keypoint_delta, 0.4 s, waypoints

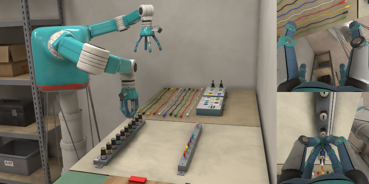R -58 402 1264, -1 100 -1, -46 0 89, 6, tips 0 -10 122, 9 0 122, 0 9 122, -10 0 122. L 47 157 1712, 0 100 0, 13 0 -99, 126, tips 0 73 123, 73 0 123, 0 -73 123, -73 0 123. Base. Camera 498, -1 23 97, 100 5 0

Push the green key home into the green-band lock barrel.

R500504499497500506503500495t500509495i486499492m499486492r515499491 B500500500
